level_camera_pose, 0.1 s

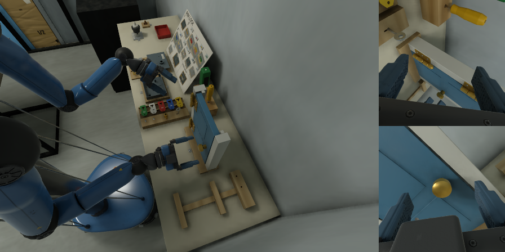R 38 693 289, 95 1 30, 23 59 -77, 93. L -78 650 591, 81 53 -25, 55 -84 2, 94. Base. Camera 862, 3 86 50, 100 -3 0
R509673322595501530523559423093 L481662398581553475555416502094 B500500500

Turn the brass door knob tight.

R503673320595501530525550417094
